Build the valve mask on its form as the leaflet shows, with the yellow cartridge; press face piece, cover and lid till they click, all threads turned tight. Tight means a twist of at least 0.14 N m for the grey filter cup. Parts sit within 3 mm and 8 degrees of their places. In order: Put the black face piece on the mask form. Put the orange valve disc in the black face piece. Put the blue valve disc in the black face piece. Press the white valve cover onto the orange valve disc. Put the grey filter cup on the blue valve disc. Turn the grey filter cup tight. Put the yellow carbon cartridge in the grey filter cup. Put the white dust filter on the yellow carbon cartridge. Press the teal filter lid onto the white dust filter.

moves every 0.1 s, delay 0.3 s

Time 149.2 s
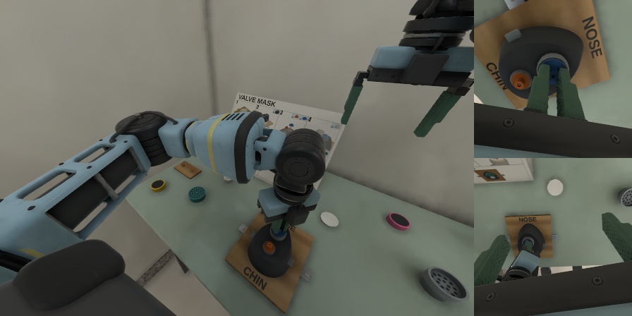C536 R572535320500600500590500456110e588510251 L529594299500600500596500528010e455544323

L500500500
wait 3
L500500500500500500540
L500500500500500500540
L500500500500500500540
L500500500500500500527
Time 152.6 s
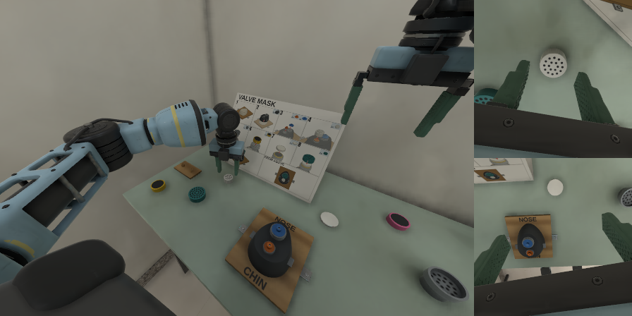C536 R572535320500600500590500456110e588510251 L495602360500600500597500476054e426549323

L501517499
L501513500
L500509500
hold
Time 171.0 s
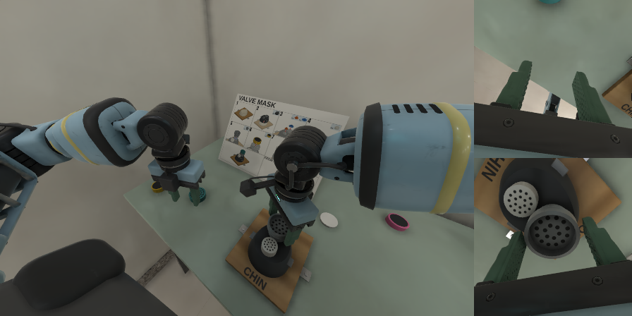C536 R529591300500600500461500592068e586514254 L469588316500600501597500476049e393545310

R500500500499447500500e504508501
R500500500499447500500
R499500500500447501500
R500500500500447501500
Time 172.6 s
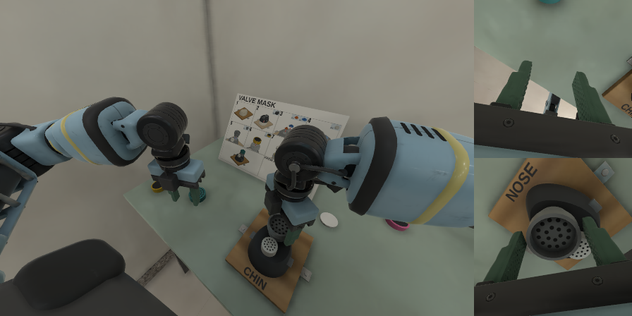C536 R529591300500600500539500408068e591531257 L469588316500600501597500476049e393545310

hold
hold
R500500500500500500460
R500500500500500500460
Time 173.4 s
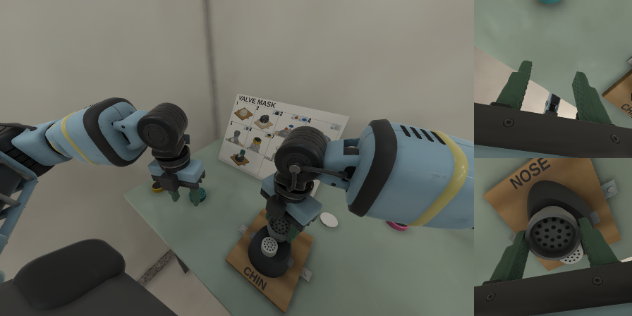C536 R529591300500600500558500418058e592532257 L469588316500600501597500476049e393545310

R500500500500522500500
R500500500500535500500
R500500500500546500500
R500500500500552499500e498491499
R500500501500553499500
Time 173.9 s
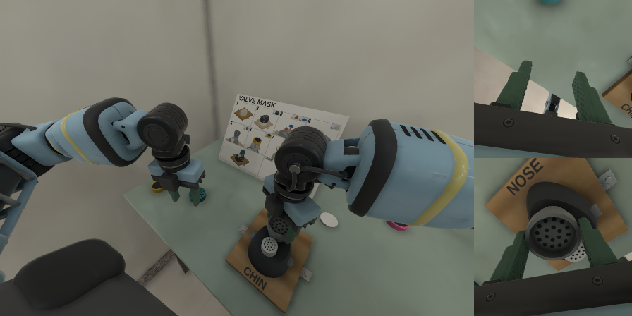C536 R529591300500600500538500408058e592532257 L469588316500600501597500476049e393545310

R500500501500553500500
R500500501500553499500e497490499
R500500501500553499500
R500500501500553500500
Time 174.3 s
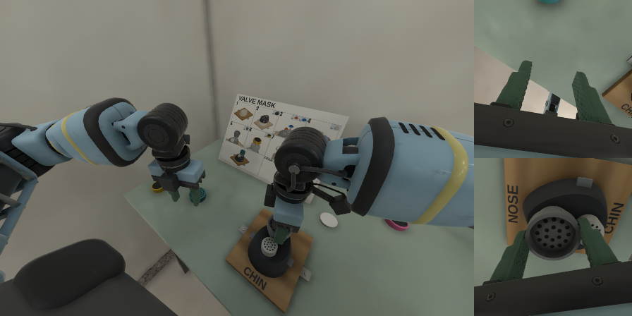C536 R529591300500600500464500407058e591529257 L469588316500600501597500476049e393545310

R500500501500554499500
R501500501500554499500e496488498
R501500501500553499500
R501500501500553499500
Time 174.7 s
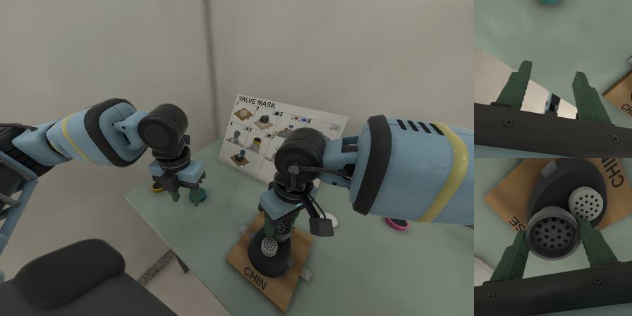C536 R528592300500600500408500460058e590526256 L470589316500600501597500476049e393545310

R501500501500553499500
R501500501500553499500
R501500501500553499500e493486498
R501500501500554499500
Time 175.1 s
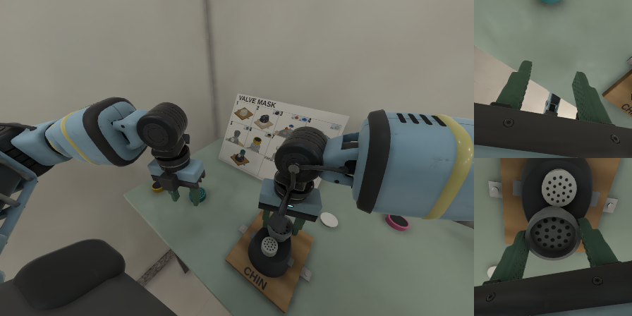C536 R528591300499600500407499537058e589521255 L469588316500600501597500476049e393545310

R501500501500554499500
R501500501500552499500
R502500501500543499500
R502500501500531499500
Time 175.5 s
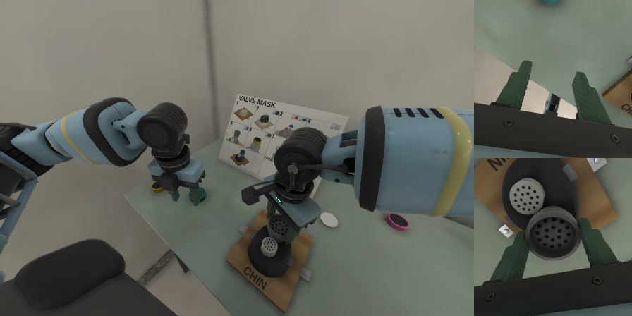C536 R528591300499600500461499592058e587516255 L469588316500600501597500476049e393545310

R502500501500518499500
hold
hold
R500500500500500500500
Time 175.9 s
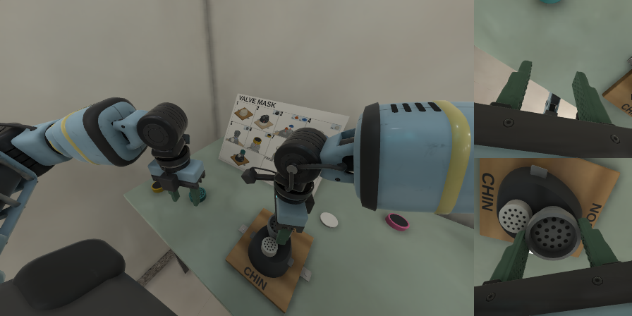C536 R528591300499600500517500599058e585512254 L469588316500600501597500476049e393545310

hold
hold
hold
R500500500500500500510
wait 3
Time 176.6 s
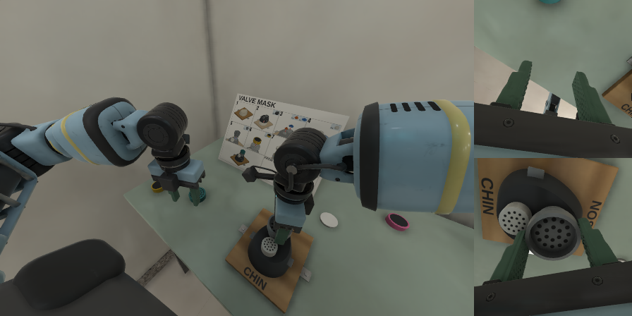C536 R528591300499600501520500598058e584512254 L469588316500600501597500476049e393545310

hold
R501500500500492499500
R501500501499480499500
R501500501499467500500
R500500500500455500500
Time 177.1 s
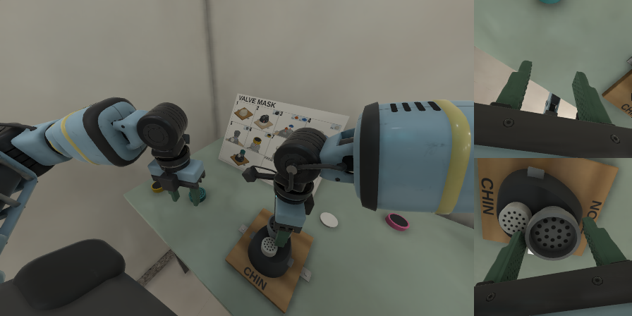C536 R528591300499600500520500598068e584512253 L469588316500600501597500476049e393545310

R500500500500449500500
R500500500500447500500
R500500500500447500500
R500501500500447500500
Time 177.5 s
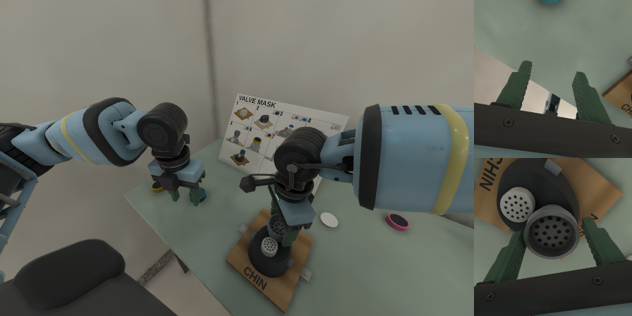C536 R529591300500600500474500597068e586515254 L469588316500600501597500476049e393545310

R500501500499447500500e502508502
R500500500499447500500
R499500499500447501500
R499500500500447501500
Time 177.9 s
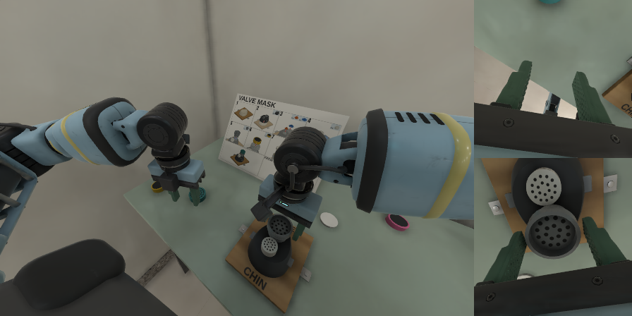C536 R529591300500600500413500550068e589521255 L469588316500600501597500476049e393545310

R500500500500447500500
R500500500500447500500
R500500500500447500500
R500500500500447500500e501506501
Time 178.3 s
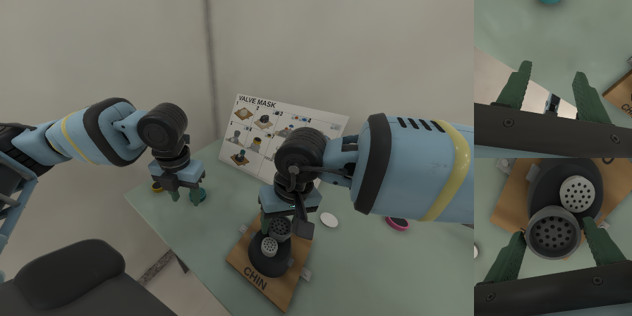C536 R528591300500600500404500474068e590525256 L469588316500600501597500476049e393545310

R500500500500447500500
R500500500499447500500
R500500500499447500500
R500500500500447501500e502505500
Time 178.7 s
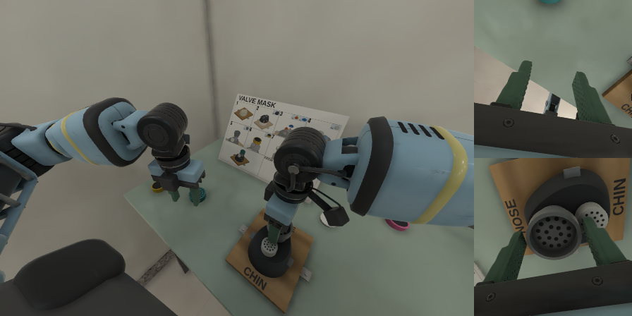C536 R529591300500600500451500413068e591528257 L469588316500600501597500476049e393545310

R500500499500454501500
R500500500500466500500
R500501500500480500500
R499500500500492500500
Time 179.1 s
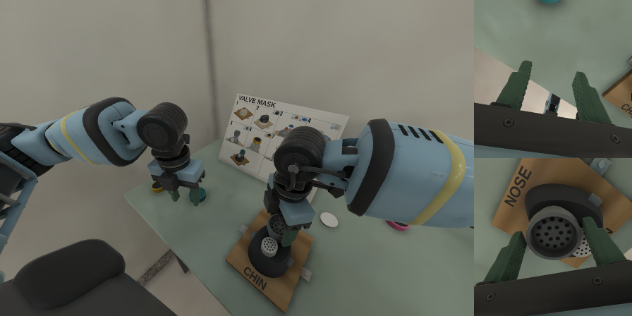C536 R529591300500600500527500404068e592531257 L469588316500600501597500476049e393545310

R500500500
hold
R500500500500500500460
R500500500500500500460
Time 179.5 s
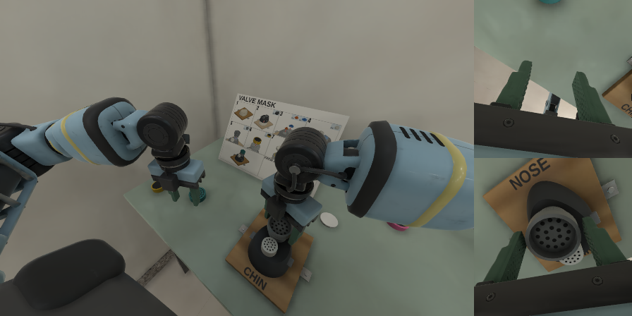C536 R529591300500600500558500418068e592533257 L469588316500600501597500476049e393545310

R500500500500500500460
R500500500500500500490
R500500500500500500490
R500500500500508500490
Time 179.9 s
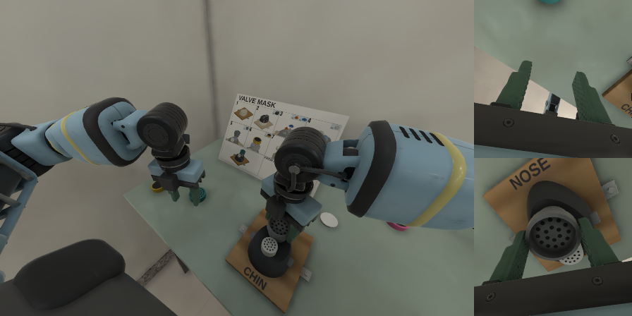C536 R529591300500600500558500418058e592533257 L469588316500600501597500476049e393545310

R500500500500521500500
R500500500500535500500
R500500500500547499500e497492500
R500500500500554499500
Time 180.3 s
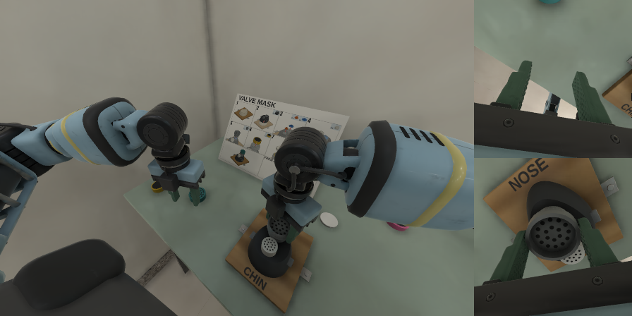C536 R529591300500600500551500414058e592533257 L469588316500600501597500476049e393545310

R500500500500557500500
R500500500500557500500
R500500500500557499500e496488499
R500500501500557499500
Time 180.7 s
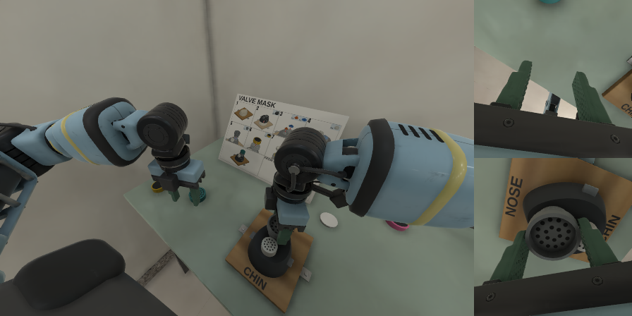C536 R529591300500600500482500402058e591530257 L469588316500600501597500476049e393545310

R500500501500557499500
R500500501500557499500
R501500501500556499500
R501500501500556499500e497489498
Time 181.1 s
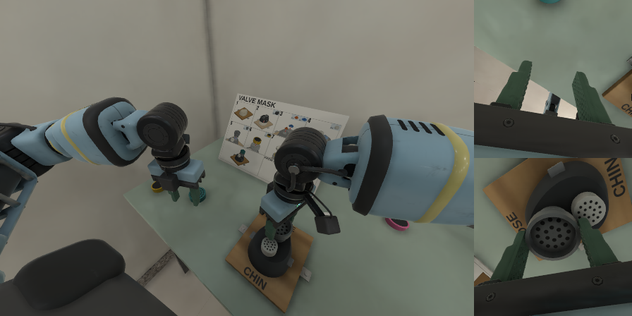C536 R528591300500600500415500448058e590526256 L469588316500600501597500476049e393545310

R501500501500557499500
R501500501500557499500
R501500501500557499500e492486499
R501500501500550499500
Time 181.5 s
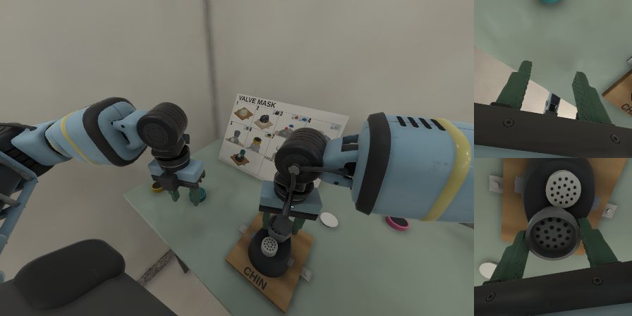C536 R528592300499600500404499529058e590523256 L469588316500600501597500476049e393545310

R501500501500540499500
R501500501500528499500
R501500501500519499500
R502500501500511499500
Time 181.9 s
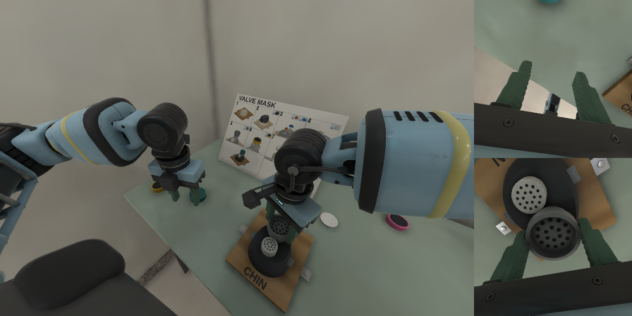C536 R528592300499600500451499587058e588518255 L469588316500600501597500476049e393545310

hold
hold
R501500501500501499515 L500500500500500500516
hold
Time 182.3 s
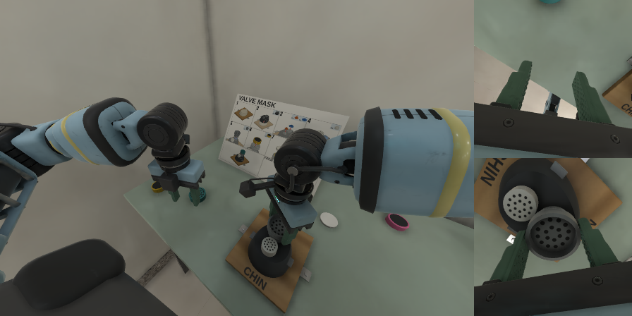C536 R528592300499600501474499596058e587516254 L469588316500600501597500476049e393545310

hold
hold
hold
hold
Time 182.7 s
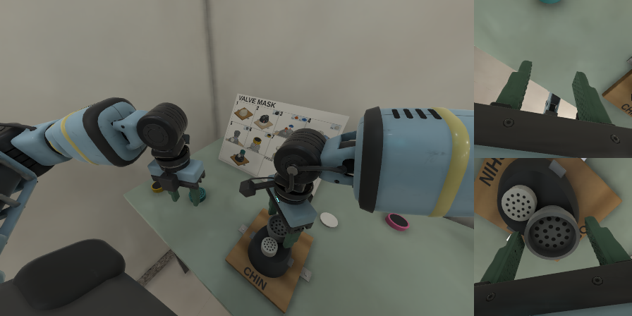C536 R528592300500600501475499597073e586516254 L469588316500600501597500476049e393545310

R500498500 L499501501
R500491500 L494503506
R503484500 L487505511
R514482502 L480507517
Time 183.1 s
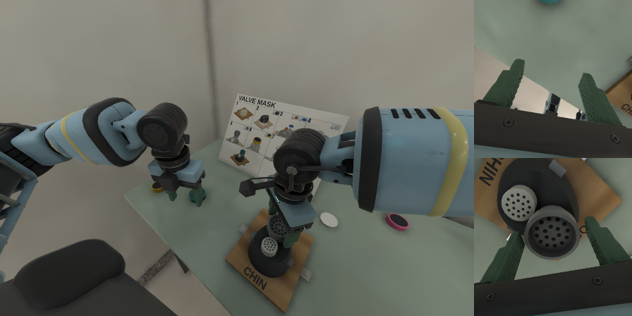C536 R528592300500600501475499597073e586516255 L469588316500600501597500476065e393545310

R526483504 L474509523
R537486505 L469511527
R544488506 L466512529
R548491506499500500500 L465512530500500500500
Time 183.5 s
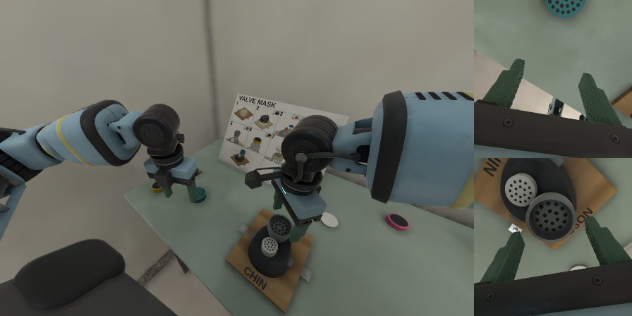C536 R533585301500600501475499597073e588513253 L463591322500600500597500476065e389546307

R549494506 L465512530
R549497506 L465512530
R547498507e517502486 L466513529500500500500
R542500506 L470512526
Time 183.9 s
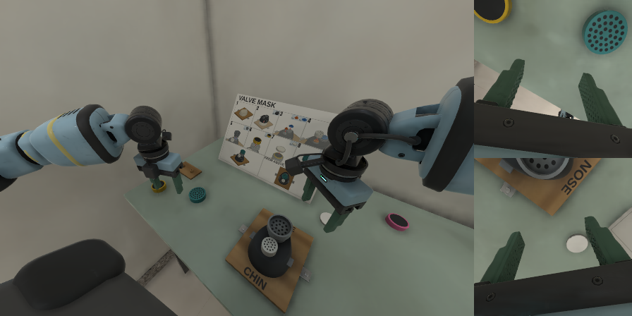C536 R551580303500600500475500597073e598513246 L448596334500600500597500476065e380548299

R535501505 L475511522
R526503503 L482509516
R518503502 L488506511
R509502501 L493503506
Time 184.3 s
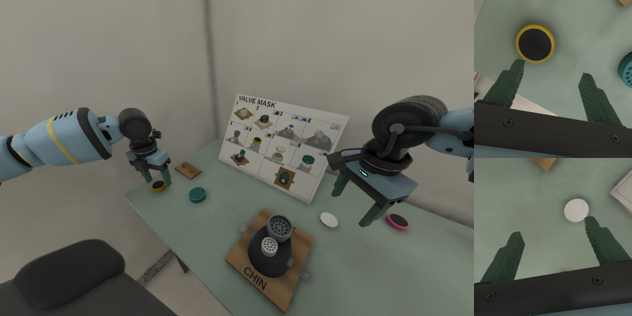C536 R570580306500600500474500597073e606515240 L434601346500600500597500476065e376548295

hold
hold
hold
hold
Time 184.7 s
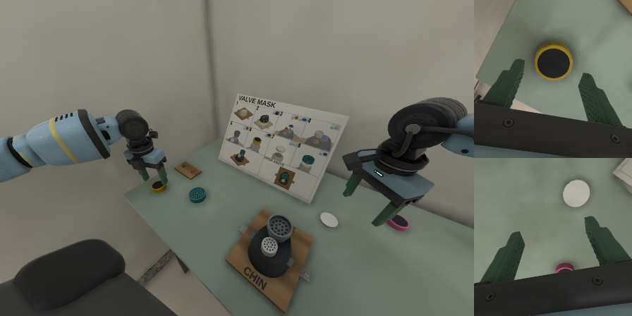C536 R577581307500600500475500597073e609517238 L430604350500600500597500476065e375549294

L501505500
L501510501
L501513502
L501513501
L501510500
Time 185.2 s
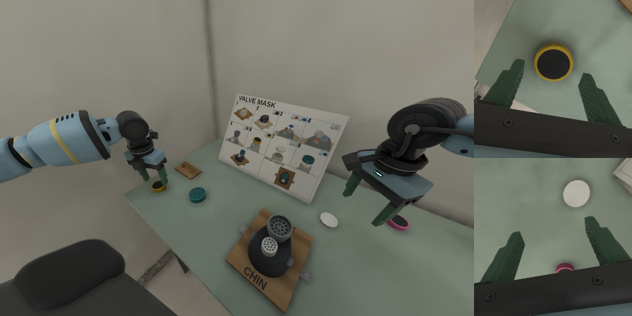C536 R577581307500600500475500597073e609517238 L430605350500600500597500476065e375549294

L500506500
L500503500
hold
hold
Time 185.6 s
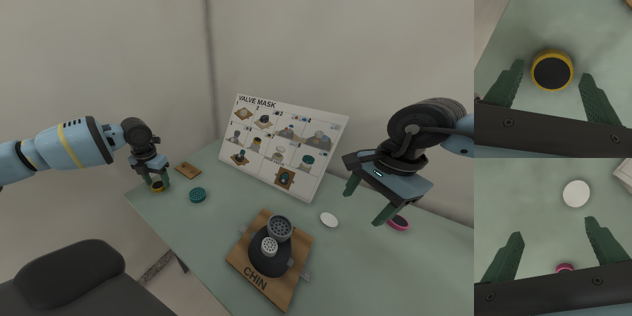C536 R577581307500600500475500597073e609517238 L430610350500600500597500476065e376550295

hold
L500500500500500500460
L500500500500500500460
L500500500500500500460
L500500500500500500460
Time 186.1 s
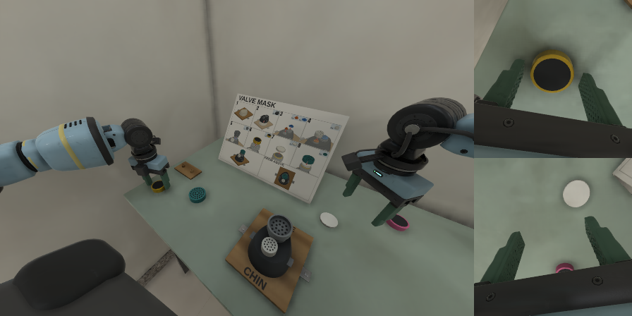C536 R577581307500600500475500597073e609517238 L430610350500600500597500476065e376550295

L500500500500500500490
L500500500500500500490
L500496500500500500490
L500490500
L505483497
L515477492
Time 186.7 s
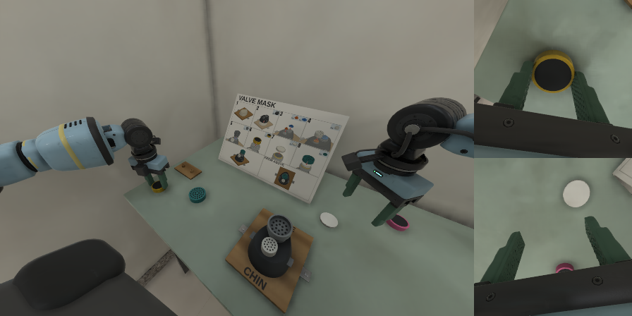C536 R577581307500600500475500597073e609517238 L430610350500600500597500476046e376550295

L527474486e508493510
L537473481
L543475478
L545479476499500500500
